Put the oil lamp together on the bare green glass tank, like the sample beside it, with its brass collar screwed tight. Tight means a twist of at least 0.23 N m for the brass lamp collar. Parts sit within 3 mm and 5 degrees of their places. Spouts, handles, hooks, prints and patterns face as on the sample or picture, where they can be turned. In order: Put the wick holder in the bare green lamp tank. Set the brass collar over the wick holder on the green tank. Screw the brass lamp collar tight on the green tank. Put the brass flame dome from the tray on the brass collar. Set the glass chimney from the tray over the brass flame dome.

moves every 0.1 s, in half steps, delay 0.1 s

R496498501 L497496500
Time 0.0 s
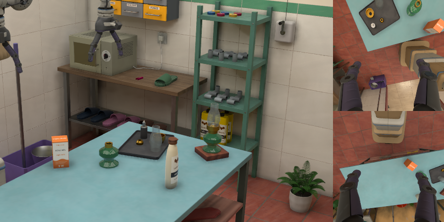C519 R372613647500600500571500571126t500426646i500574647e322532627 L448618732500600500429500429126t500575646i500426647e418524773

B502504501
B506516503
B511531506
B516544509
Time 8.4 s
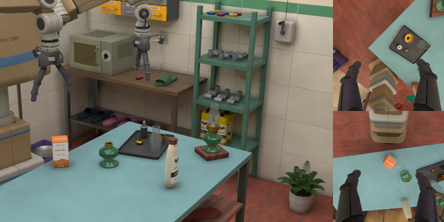C519 R409635667500600500567500574126t500426646i500574647e363558642 L483637743500600500530500405126t500575646i500426647e459558789

R496540498e504544502 L496540501e503544497
R496536501e503540503 L497536500e502540496
R496536501e503542503 L497534500e502542496
R496528501e501538504 L497528500e500540497
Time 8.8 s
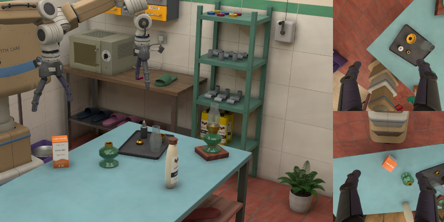C519 R409644667500600500567500574126t500426646i500574647e364567641 L483646743500600500530500405126t500575646i500426647e459566790

R497514500e501524504 L497514500e500526497
hold
hold
hold
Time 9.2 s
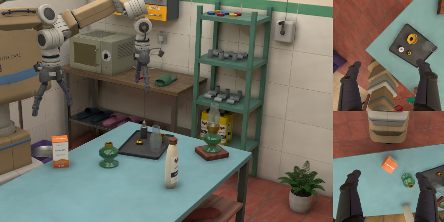C519 R409648667500600500567500574126t500426646i500574647e363572641 L483650743500600500530500405126t500575646i500426647e459572790

hold
hold
L497512487500496500500t500489500i500511500
L499528472500492500500t500488500i500512500e508502469
L504546455500488500500t500489500i500511500e515508450
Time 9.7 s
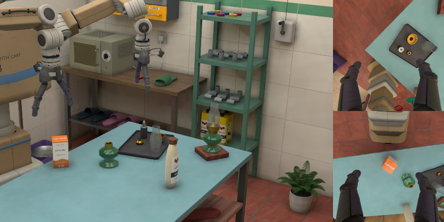C519 R409648667500600500567500574126t500426646i500574647e363572641 L483651742500600500531500405126t500572646i500429647e459572789

L506560442500484500500t500493499i500510499e519518439
L506568439499482498500t500494500i500511500
L504568446499484498500t500494500i500504500
L501552467497488500500t500494500i500504500
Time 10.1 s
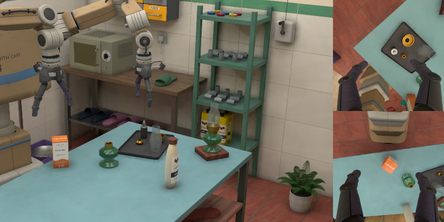C519 R409648667500600500567500574126t500426646i500574647e363572641 L484663732500600501541501409098t500559646i500444647e463575777

L500534487497492500500t500501500i500507500
L496516498t500490501i500525499
L497504500t500498500i500501500
L497500500
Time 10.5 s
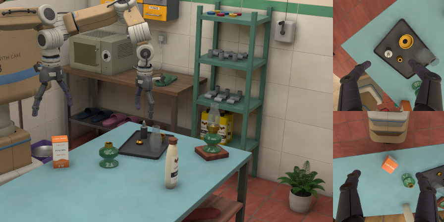C519 R409648667500600500567500574126t500426646i500574647e363572641 L485671727499600500546500411083t500554647i500454647e465580773

Li500488500
hold
hold
L497502500t500488500i500511500
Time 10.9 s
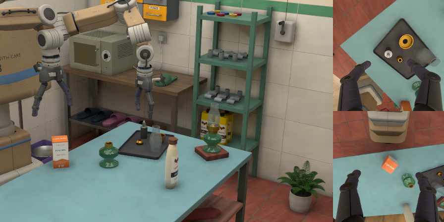C519 R409648667500600500567500574126t500426646i500574647e363572641 L485672727500600500546500411086t500552646i500449647e465580773

L497506500t500486500
L497510500i500511500e505516496
L498510501i500512500e506520498
L497510503t500498500i500512500
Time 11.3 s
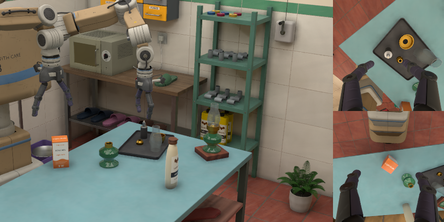C519 R409648667500600500567500574126t500426646i500574647e363572641 L485673727500600500546500411064t500540646i500459647e465581773

L497510503t500489500i500512500
L496510501t500488500i500513500
L497510500t500488500i500506500
L497510500t500494500i500506500
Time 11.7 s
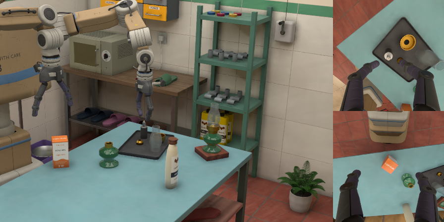C519 R409648667500600500567500574126t500426646i500574647e363572641 L485676728500600500546500411046t500533646i500471647e466584773

L497510500t500494500
L497510500t500493498i500512497
L497510500t500498499i500502499
L498510501i500499500
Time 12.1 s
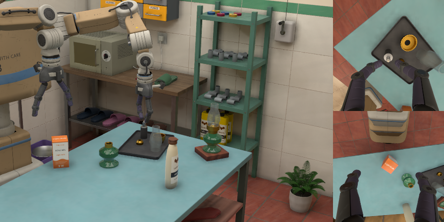C519 R409648667500600500567500574126t500426646i500574647e363572641 L485679727500600500546500411025t500522646i500480647e466585772

L498510501t500501501i500496501
L497510500e503516497
L497510500e504524499
L496510501e503518497
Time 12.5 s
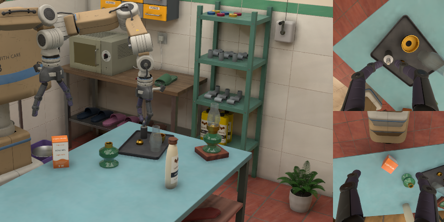C519 R409648667500600500567500574126t500426646i500574647e363572641 L486681728500600500546500411025t500521646i500480646e467587772

L496506501
L497504500
R494498500 L497500500
hold
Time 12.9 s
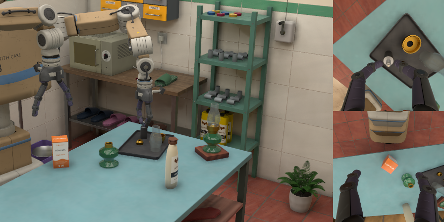C519 R409648667500600500567500574126t500426646i500574647e363572641 L485684727500600500546500411025t500521646i500479646e467589772

hold
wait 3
L498496501
hold
hold
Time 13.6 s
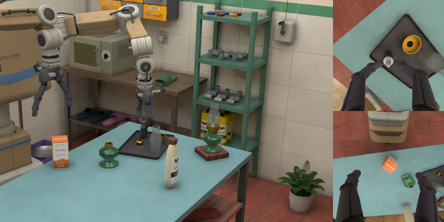C519 R409648667500600500567500574126t500426646i500574647e363572641 L486684728500600500546500411025t500521646i500479646e467589772

hold
L497494500t500495500i500504500
L497492500
Lt500495500i500504500
Lt500495500i500504500
Lt500495500i500504500
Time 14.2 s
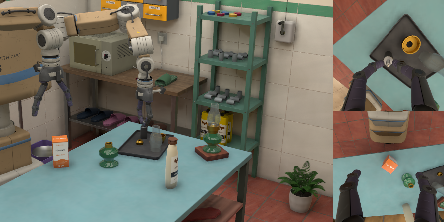C519 R409648667500600500567500574126t500426646i500574647e363572641 L486683728500600500546500411018t500517646i500482646e467589772

Lt500495500i500504500
Lt500495500i500504500
Lt500499500i500501500
Lt500494497i500509496
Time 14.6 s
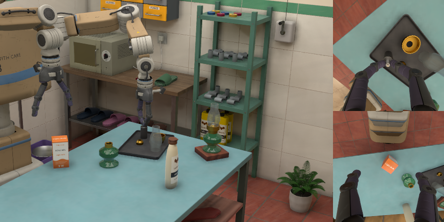C519 R409648667500600500567500574126t500426646i500574647e363572641 L486683727500600500546500411008t500511647i500486647e467589772

Lt500488494i500518492
L497494500t500484491i500523488
L497478500502498499500t500485492
L497458500500494500500t500485493i500523489
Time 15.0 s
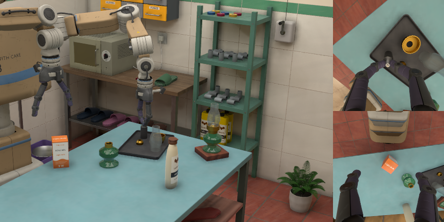C519 R409648667500600500567500574126t500426646i500574647e363572641 L486683728500600500547500411005t500509645i500488646e467589772

L496432498500478500500
L494414492500460500500
L483418465500450500500e488452471
L471436435500446500500e485450439
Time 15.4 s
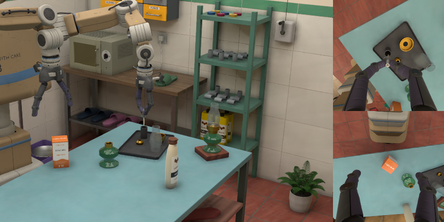C519 R409648667500600500567500574126t500426646i500574647e363572641 L485669726500600499563500422005t500509645i500488646e466584774

L464460412502444499500e484466414
L460480400500442500500e485488405
L457492394500442500500e481502398
L457494397500442500500e471498398
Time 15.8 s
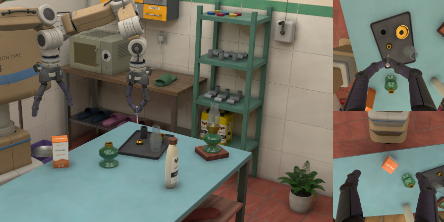C519 R409648667500600500567500574126t500426646i500574647e363572641 L479662708500600500588500453005t500509645i500488646e463576759

L456492396498442501500e463498398
L458490399498444501500
L461492407500448500500e452512404
L467494421499456498500e453510420
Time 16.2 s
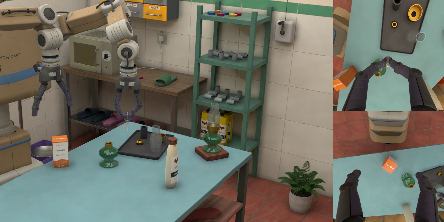C519 R409648667500600500567500574126t500426646i500574647e363572641 L471661686499600500600501492005t500509645i500488646e456576738

L476494444499468498500
L484494466499480498500
L491496484
L495498494499496498500
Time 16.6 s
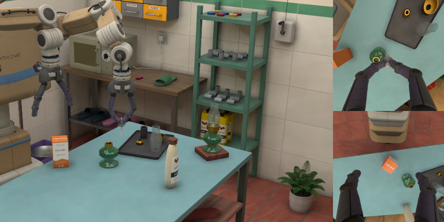C519 R409648667500600500567500574126t500426646i500574647e364572641 L467661675500600500599500513005t500509645i500488646e449578726

hold
hold
hold
L496496501
hold
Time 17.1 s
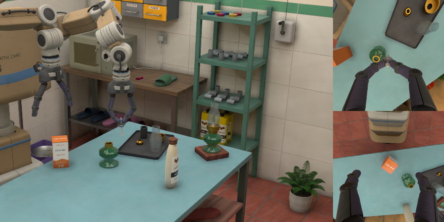C519 R409648667500600500567500574126t500426646i500574647e364572641 L467661675500600500599500514005t500509645i500488646e448578725

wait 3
L485498495
L471498488
L456498477
L450502472
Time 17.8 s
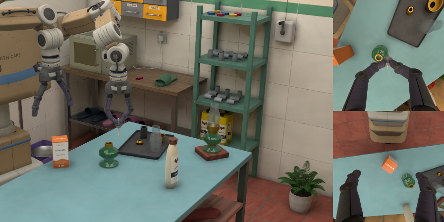C519 R409648667500600500567500574126t500426646i500574647e364572641 L464661673501600500599499514005t500509645i500488646e447578724

L456518477
L471532485
L485534495498500501500
L494522500
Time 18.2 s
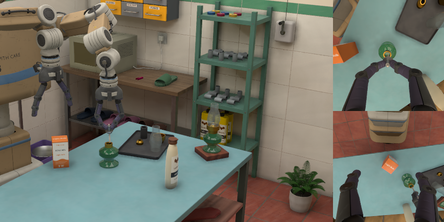C519 R409648667500600500567500574126t500426646i500574647e364572641 L457666668500600500599500514005t500509645i500488646e445581720

L497510503
L497502503500500500500
hold
hold
L498498501
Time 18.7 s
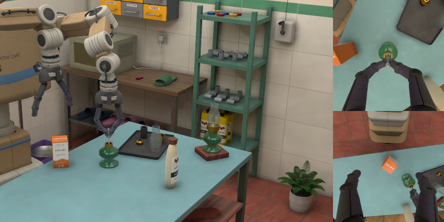C519 R409648667500600500567500574126t500426646i500574647e364572641 L456668668500600500599500513005t500509645i500488646e445583720

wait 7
L497510503
L497522503
L497528503
L497528503
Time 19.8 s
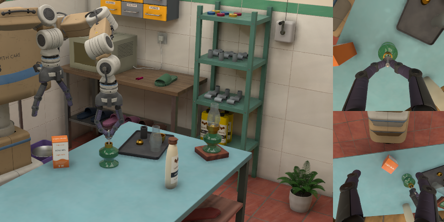C519 R409648667500600500567500574126t500426646i500574647e364572641 L457671668500600500599500513005t500509645i500488646e446584719

L497522503
L497516503
hold
hold
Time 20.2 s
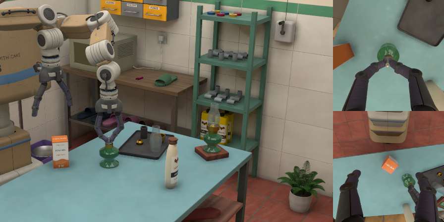C519 R409648667500600500567500574126t500426646i500574647e364572641 L457676668500600500599500513005t500509645i500488646e446588719

hold
Lt500489495i500518492
Lt500496499i500506498
Lt500501500i500499500
Lt500503500i500497500
Lt500505500i500495500
Lt500508500i500494500
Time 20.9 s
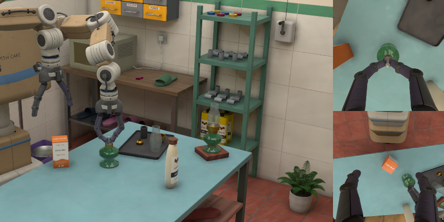C519 R409648667500600500567500574126t500426646i500574647e364572641 L457676668500600500599500513010t500512646i500485646e446588719

Li500496500
hold
L497492503t500507500i500495500
L498478501t500518500i500483500
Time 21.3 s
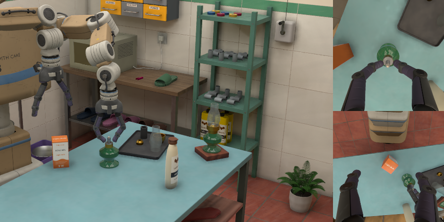C519 R409648667500600500567500574126t500426646i500574647e364572641 L457676668500600500599500513022t500519646i500481646e446588719

L501464504t500519500i500481500
L517456523500496500500t500514500i500485500
L537458547500490500500
L557472567500488500500
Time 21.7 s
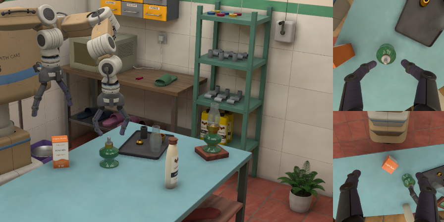C519 R409648667500600500567500574126t500426646i500574647e364572641 L459670671500600500599500515059t500539646i500463646e447584721

L567488579500486500500
L570496582503486500500e538494560
L573498585503486500500e533494561
L569498581502486499500
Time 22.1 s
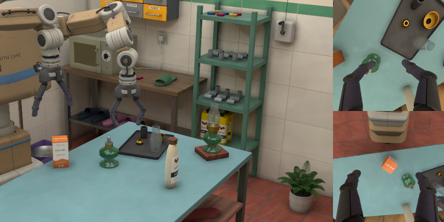C519 R409648667500600500567500574126t500426646i500574647e363572641 L473667687500600500597500525062t500540646i500461646e456581735

L573498582500486500500
L572498581500486500500
L572498581502486499500
L570504579502486499500
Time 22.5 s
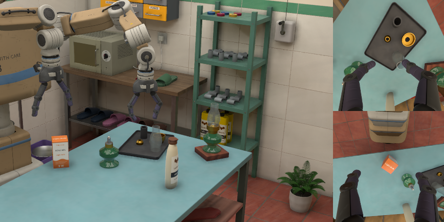C519 R409648667500600500567500574126t500426646i500574647e363572641 L486668702499600500594501533062t500540646i500461646e462581748

L565514576502486499500
L545538556500486500500
L523554530500488497500
L508548512500492497500
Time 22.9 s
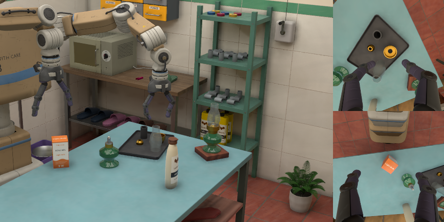C519 R409648667500600500567500574126t500426646i500574647e363572641 L500674717499600500590501544062t500540646i500461646e465585755

L500530503
L496514501500498500500
L496504498
L496500498
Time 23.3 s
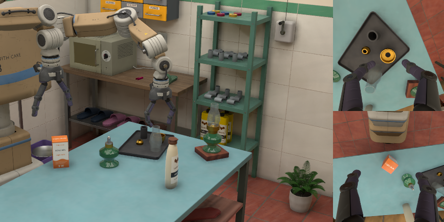C519 R409648667500600500567500574126t500426646i500574647e363572641 L501680718500600500589500546062t500540646i500461646e466590756

hold
hold
L496496501
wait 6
L494510500
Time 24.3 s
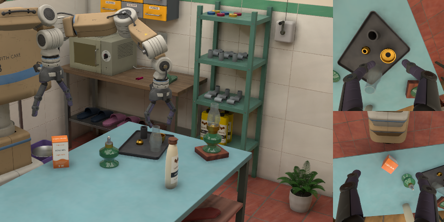C519 R409648667500600500567500574126t500426646i500574647e363572641 L501680718500600500589500546062t500540646i500461646e466590755

L494526500
L496542501
L498550501
L497540500
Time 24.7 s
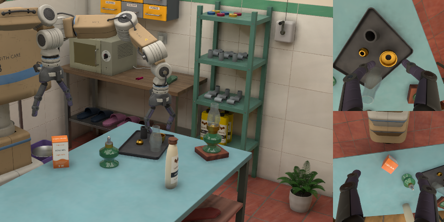C519 R409648667500600500567500574126t500426646i500574647e363572641 L501687718500600500589500546062t500540646i500461646e466593755

L496526501
L496510501
L496502501
L497498500
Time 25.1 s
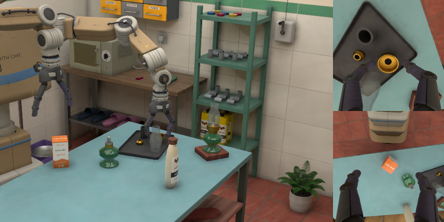C519 R409648667500600500567500574126t500426646i500574647e363572641 L501692718500600500589500546062t500540646i500461646e466598753

hold
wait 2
L494496502t500495500i500505500
L493498501
Lt500495500
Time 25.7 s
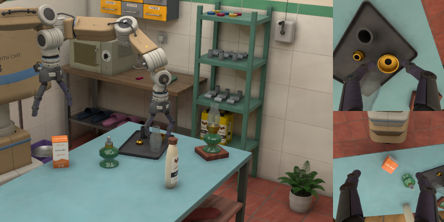C519 R409648667500600500567500574126t500426646i500574647e363572641 L501693718500600500589500546060t500539646i500462646e466598754

Lt500495500i500505500
Lt500495500i500505500
Lt500495500
Lt500495500i500504500
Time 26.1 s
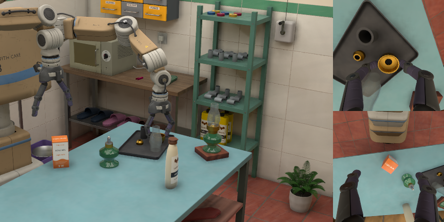C519 R409648667500600500567500574126t500426646i500574647e363572641 L500693718500600500589500546046t500532646i500468646e466598754

Lt500499500i500501500
Lt500487496i500519495
Lt500475491i500537486
Lt500467485i500547476
Lt500468486i500546477
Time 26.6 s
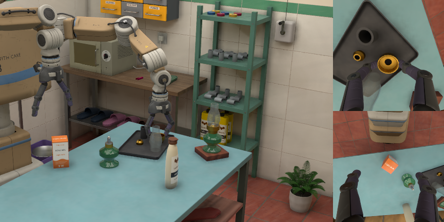C519 R409648667500600500567500574126t500426646i500574647e363572641 L500693718500600500589500546041t500528646i500471646e466598754

R497498500t500505500i500494500 L496492501t500467486i500547476
R503504497499492493500t500512500i500488500e495496494 L496478501500498500500
R510510494500482484500t500512500i500489500e487492479 L497458503500492500500
R520516486501470473500t500510499i500490499e476488463 L496438501500470500500
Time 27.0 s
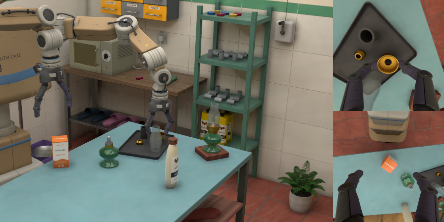C519 R410649667503600500564499577114t500434646i500565647e363571641 L501691718500600500588500547040t500528645i500471646e466597754

R528524481501460465500t500507500i500490500e472500445 L496424498500448500500
R533530477502454459500t500505500i500496500e470518434 L492416497500434500500
R537532476501450455500t500505500i500496500 L488414492500430500500e492460494
R539534475501448452500t500503501i500487500 L473424478500428500500e487454482
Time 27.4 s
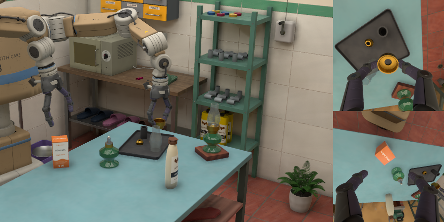C519 R418655663526596505538485591096t500443646i500556647e358571630 L500675717500600499565500576040t500528645i500471646e466590756

R539534475501448452500t500499500i500498500e464568420 L459438461501428502500e483456470
R540536473501448452500t500499500i500497500 L447460448501426502500e483470462
R543536474501446452500t500501499i500505499 L440478438500426500500e484482456
R542536472499448453500i500503500 L437490438500428500500e482488455
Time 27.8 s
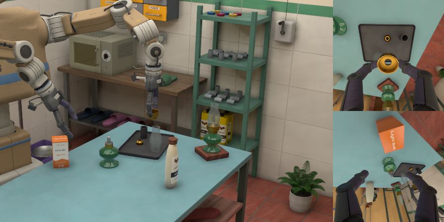C519 R427662659551583521496478597090t500444646i500550647e350583615 L492665708500600500519500598040t500528645i500471646e463581753

R542536472501448452500 L436492437500426500500e481496450
R543536471501448452500i500501500 L436492437500424500500e479498447
R545536470501448452500 L436494434498424501500e475498443
R540534473501452455500 L437494435498426501500e472498442
